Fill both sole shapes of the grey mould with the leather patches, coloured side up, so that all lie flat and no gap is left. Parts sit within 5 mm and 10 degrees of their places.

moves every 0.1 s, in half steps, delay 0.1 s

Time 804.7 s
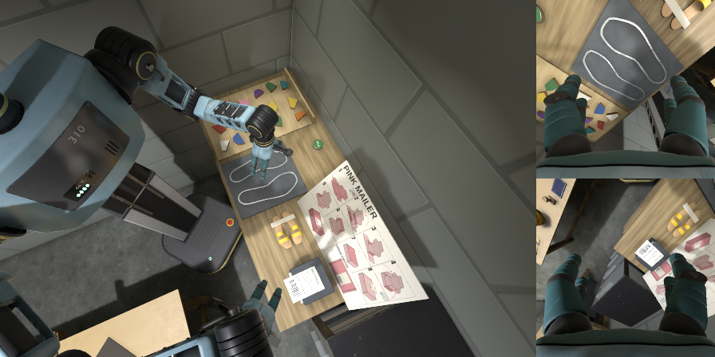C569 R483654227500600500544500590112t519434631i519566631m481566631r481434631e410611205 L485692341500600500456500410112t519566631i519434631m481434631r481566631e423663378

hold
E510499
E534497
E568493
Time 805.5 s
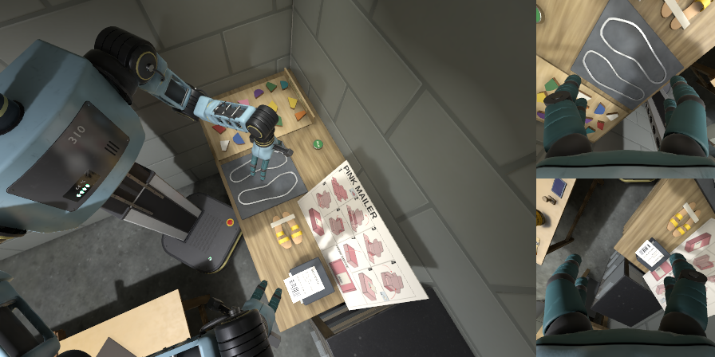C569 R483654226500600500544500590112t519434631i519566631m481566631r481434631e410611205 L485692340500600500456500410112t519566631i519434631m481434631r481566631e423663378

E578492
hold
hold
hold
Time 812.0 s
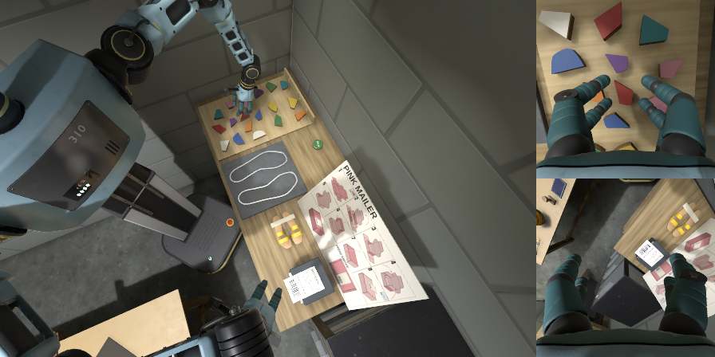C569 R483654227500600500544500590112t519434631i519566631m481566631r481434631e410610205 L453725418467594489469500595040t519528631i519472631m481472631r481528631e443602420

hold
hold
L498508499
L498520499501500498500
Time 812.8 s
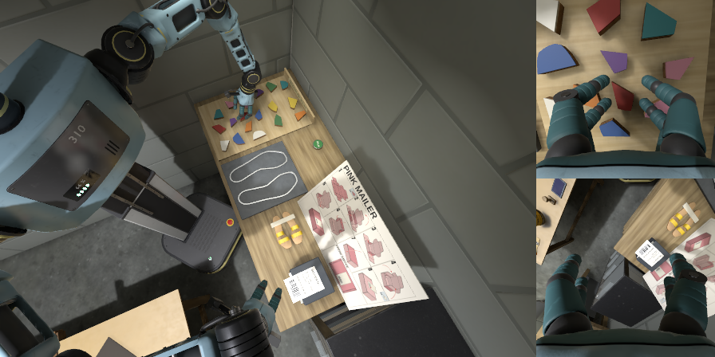C569 R483654227500600500544500590112t519434631i519566631m481566631r481434631e410610205 L453732418467594489469500595041t519528631i519471631m481471631r481529631e448606417

hold
hold
hold
hold
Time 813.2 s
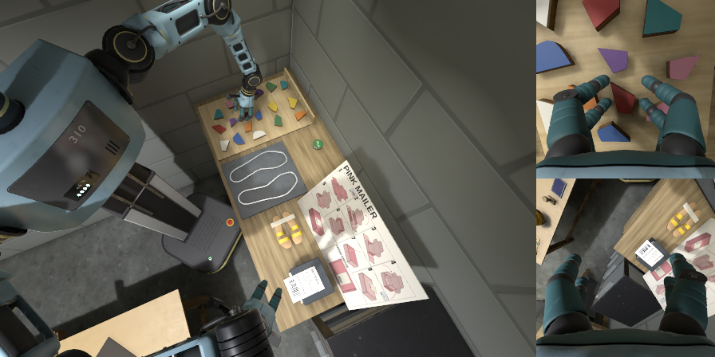C569 R483654227500600500544500590112t519434631i519566631m481566631r481434631e410610205 L453734419467594490469500595041t519528631i519471631m481471631r481529631e450609416

hold
L498500499
L498502499
L496502498
L496504498
hold
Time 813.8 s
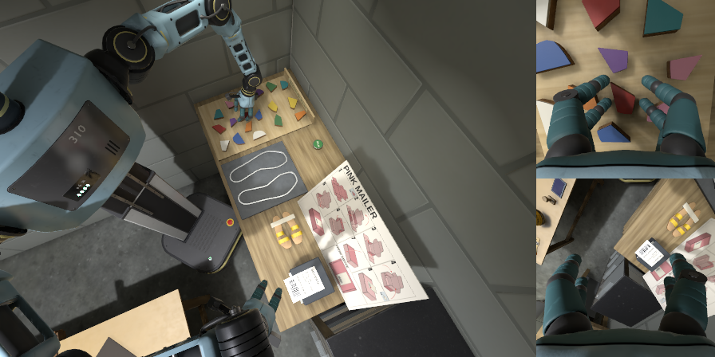C569 R483654227500600500544500590112t519434631i519566631m481566631r481434631e410610205 L453734418468594490469500595041t519528631i519471631m481471631r481529631e450610415

L498504499
L498504499
L498504499
L498504499e495510502
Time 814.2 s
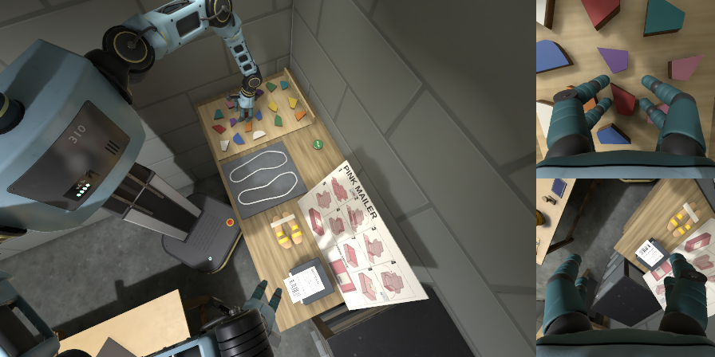C569 R483654227500600500544500590112t519434631i519566631m481566631r481434631e410610205 L453735418467594490469500595041t519528631i519471631m481471631r481529631e450610415

Le497508501
L497498501
hold
hold
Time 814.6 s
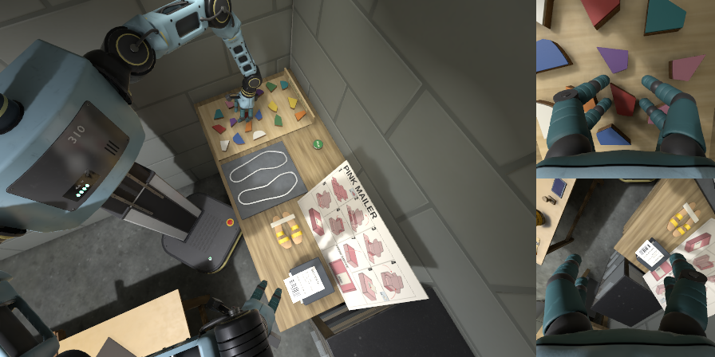C569 R483654226500600500544500590112t519434631i519566631m481566631r481434631e410610205 L453736418468594490469500595041t519528631i519471631m481472631r481529631e450611415

hold
hold
hold
L496498498t500495500i500506500m500506500r500495500
Lm500510500
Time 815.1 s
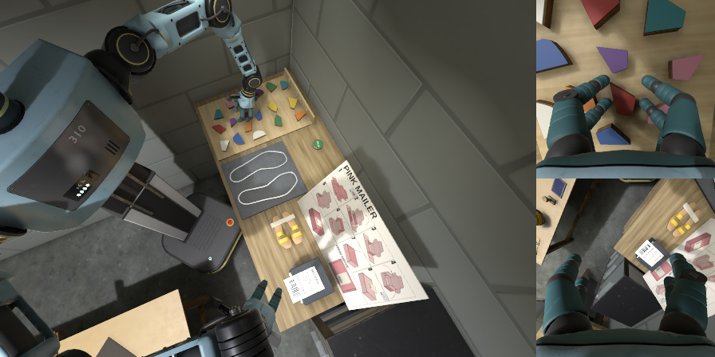C569 R483654227500600500544500590112t519434631i519566631m481566631r481434631e410610205 L453736419468594490469500595041t519528631i519471631m481471631r481529631e450611415

Lt500495500m500505500r500494500
Lt500495500i500506500m500506500r500494500
Lt500495500i500505500r500494500
Lt500498499i500503499m500504499r500497499
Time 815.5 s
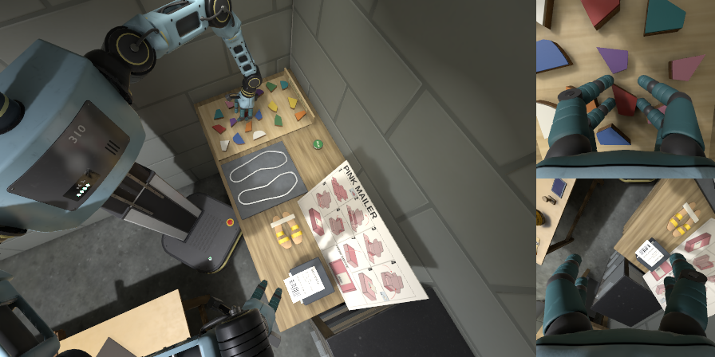C569 R483654227500600500544500590112t519434631i519566631m481566631r481434631e410610205 L453736418468594490469500595029t519523631i519477631m481478631r481523631e450611415

Lt500499499i500504498m500506498r500495498
hold
Li500502499
hold
L496486498
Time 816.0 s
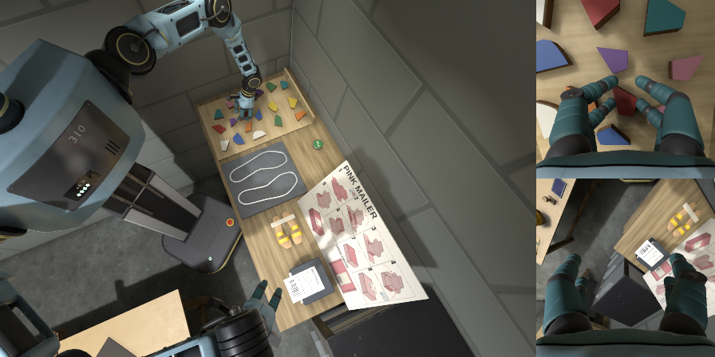C569 R483654227500600500544500590112t519434631i519566631m481566631r481434631e410610205 L453736418468594490469500595021t519520630i519483630m481479631r481522631e450611415

L496468498
L508450477499514497500
L526440444497540494500
L550444409497568489500
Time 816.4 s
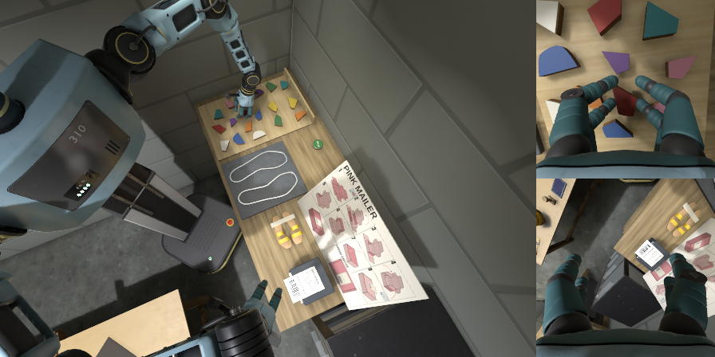C569 R483654227500600500544500590112t519434631i519566631m481566631r481434631e410610205 L454730416468594491473500596021t519520630i519483630m481479631r481522631e448607417

L565458388499586486500
L576474377500594487500
L579484372502596492500
L580492370505596496500
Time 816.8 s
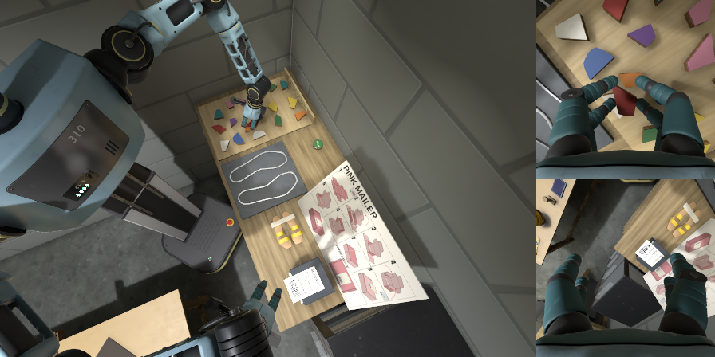C569 R483654226500600500544500590112t519434631i519566631m481566631r481434631e410610205 L466723397473596505525501597021t519520630i519483630m481479631r481522631e447604418

L579498372504594500500
L577506375507590504500
L573512383508584507500e577558405
L561518401508570507500e568546405
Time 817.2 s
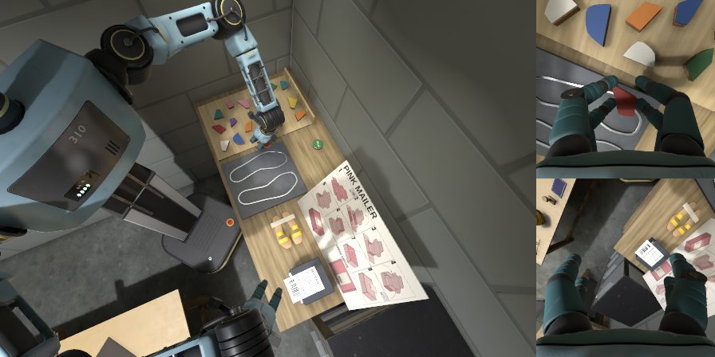C569 R483654227500600500544500590112t519434631i519566631m481566631r481434631e410610205 L480724375480596522573499568021t519520630i519483630m481479631r481522631e459613408

L545526426506552506500e550538416
L525528454504532502500e528532440
L510524478502516501500
L501514494
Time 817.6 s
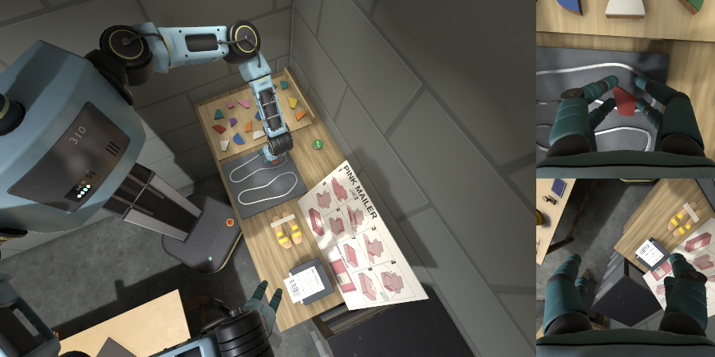C569 R484654226500600500544500590112t519434631i519566631m481566631r481434631e410610205 L488728363485594531590501543021t519520630i519483630m481479631r481522631e469621393

hold
hold
hold
hold
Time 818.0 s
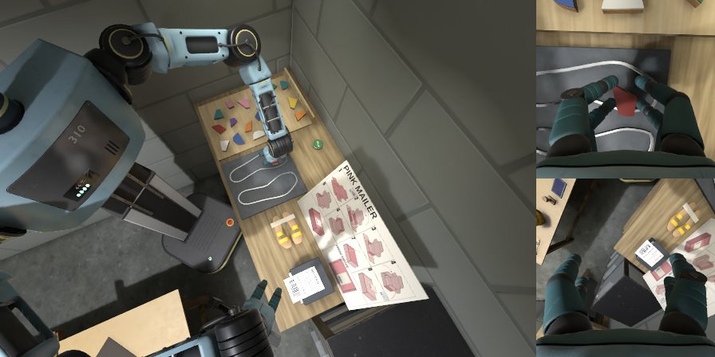C569 R483654227500600500544500590112t519434631i519566631m481566631r481434631e410610205 L488730363485594531591501542021t519520630i519483630m481479631r481522631e469622391

hold
hold
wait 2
L496504500
L493508501
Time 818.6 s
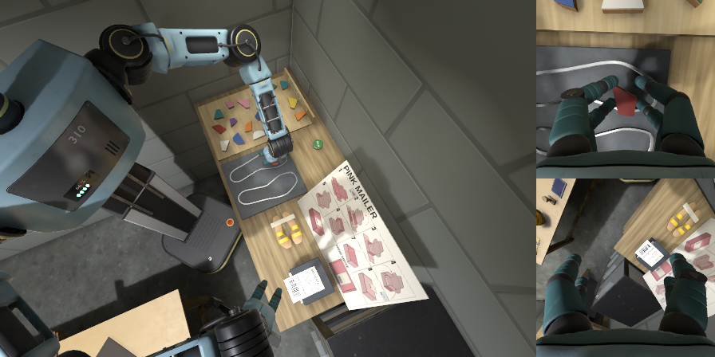C569 R483654227500600500544500590112t519434631i519566631m481566631r481434631e410610205 L489730363485594531591501542021t519520630i519483630m481479631r481522631e469622391

L494512499
L496514500
L497512501
L497510501
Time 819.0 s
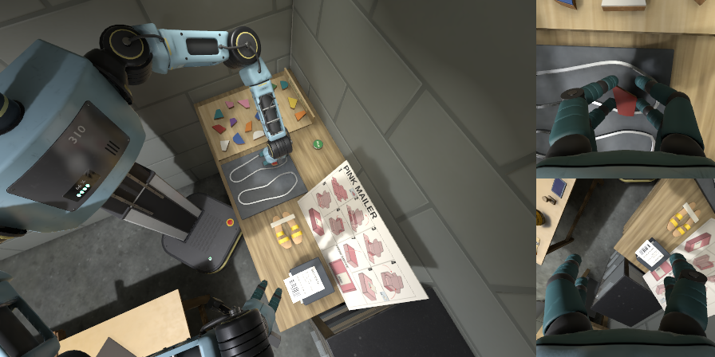C569 R483654226500600500544500590112t519434631i519566631m481566631r481434631e410610205 L488732363485594531591500542021t519520630i519483630m481479631r481522631e469623390

L498510499
L496510498
Lt500502500i500498500m500502499r500498499
L498502499t500505501i500493501m500497500r500502500
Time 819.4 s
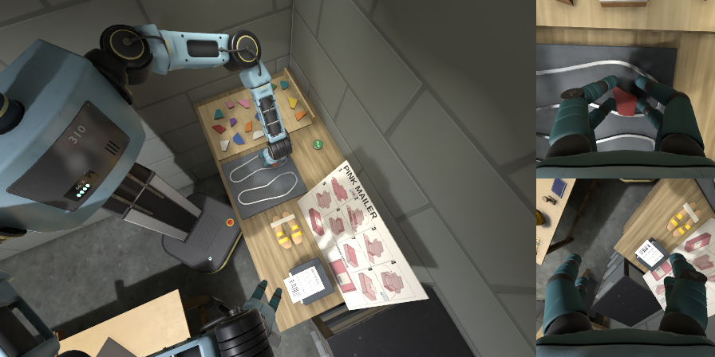C569 R483654227500600500544500590112t519434631i519566631m481566631r481434631e410610205 L488734363485594531591501542021t519520630i519483630m481479631r481522631e469625389

Lt500507501i500490501m500494500r500504500
Lm500494500r500504500
hold
hold
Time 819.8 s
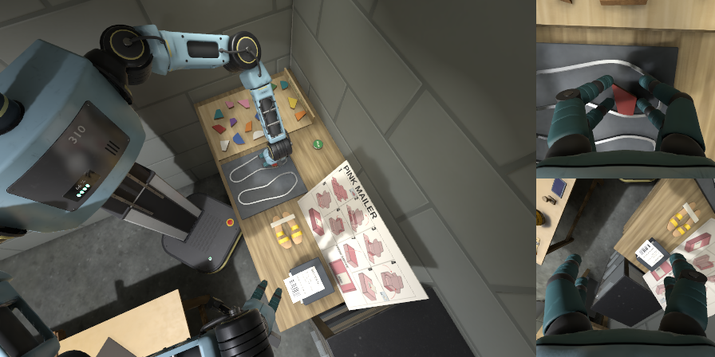C569 R483654227500600500544500590112t519434631i519566631m481566631r481434631e410610205 L488734363485594531591501542035t519526631i519475631m481475631r481525631e469625389

hold
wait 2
L497480501
L493460505500502500500
L476442535498508499500
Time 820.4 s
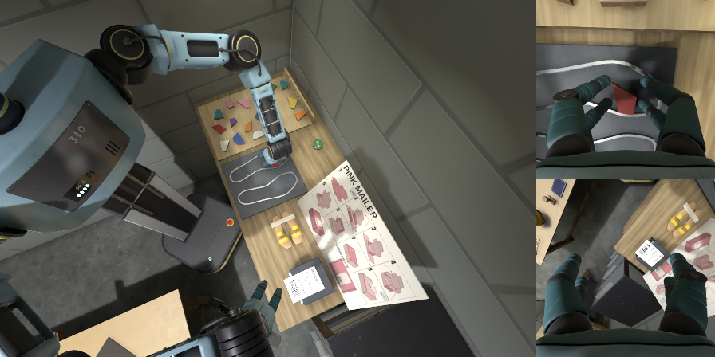C569 R483654226500600500544500590112t519434631i519566631m481566631r481434631e410610205 L488733363485594531591500542038t519527631i519473631m481472631r481527631e469624389

L457438567498516499500t500499500i500501500m500502500r500499500
L437448600500522500500m500501500
L424466618500528500500
L419484629500530500500
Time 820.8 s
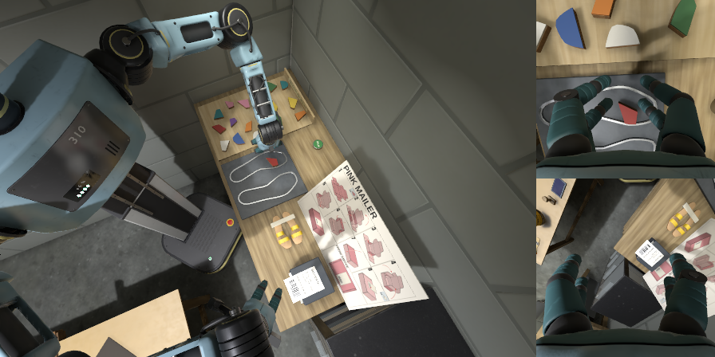C569 R483654227500600500544500590112t519434631i519566631m481566631r481434631e410610205 L481723375489594531595500532037t519526631i519474631m481473631r481526631e464616402

L419494629502530501500
L422504619502528501500t500501500
L428514607502526501500
L445524584502520501500
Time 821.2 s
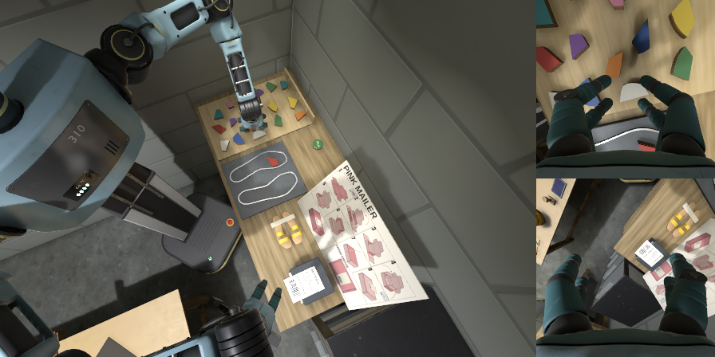C569 R483654227500600500544500590112t519434631i519566631m481566631r481434631e410610205 L467723398495594533599500514036t519526631i519474631m481473631r481526631e451607415

L462530557502514501500
L479528530500508500500
L490518510
L495508502
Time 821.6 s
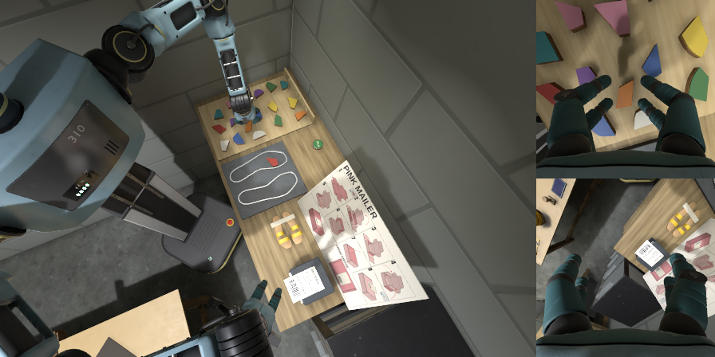C569 R483654227500600500544500590112t519434631i519566631m481566631r481434631e410610205 L461728407498594534600500506037t519527631i519474631m481473631r481526631e448606417

hold
hold
hold
L498508499
L498518499
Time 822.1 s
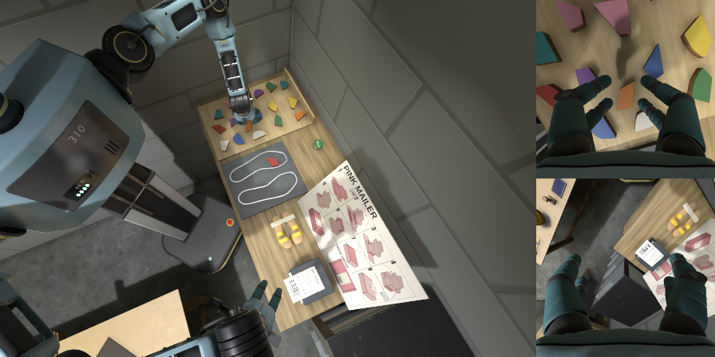C569 R483654227500600500544500590112t519434631i519566631m481566631r481434631e410610205 L461728408498594534600500506037t519527631i519474631m481473631r481526631e449607417

L498528499
L498530499503502499500t500494500i500505500m500506500r500495500
L496526498t500490500i500510500m500510500
L496518498t500495500i500504500m500505500
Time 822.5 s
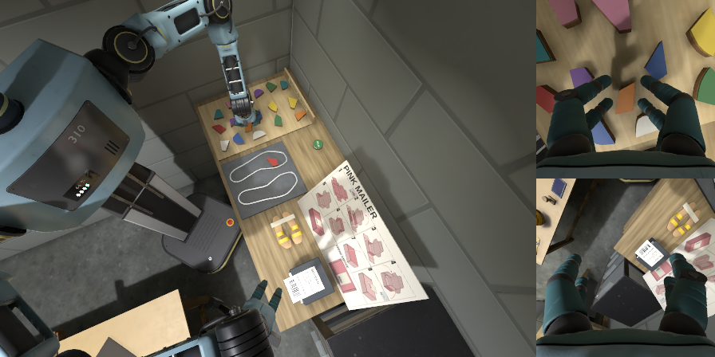C569 R483654227500600500544500590112t519434631i519566631m481566631r481434631e410610205 L461733408498594534600500506035t519526631i519475631m481474631r481526631e451610415

L498508499500500500500t500494500i500504500m500505500r500495500
Lt500497500i500503500m500501500r500495500
L498500499t500499500i500501500m500502500r500499500
Lt500498499i500504499m500505498r500496499
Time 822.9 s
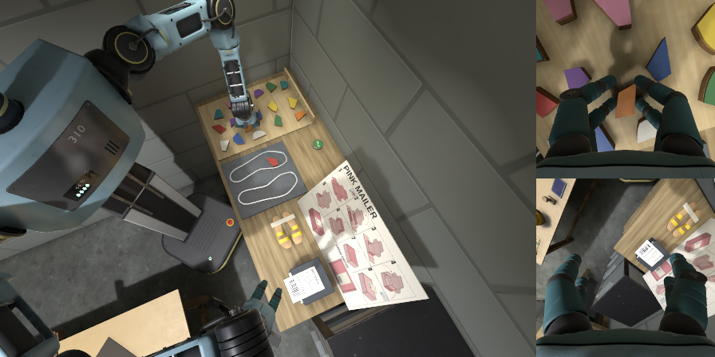C569 R483654227500600500544500590112t519434631i519566631m481566631r481434631e410610205 L461735408498594534600500505021t519518631i519481631m481480631r481521631e452612413

hold
L498496499t500497499i500504499m500507498r500494498
L498480499
L501462494498504499500
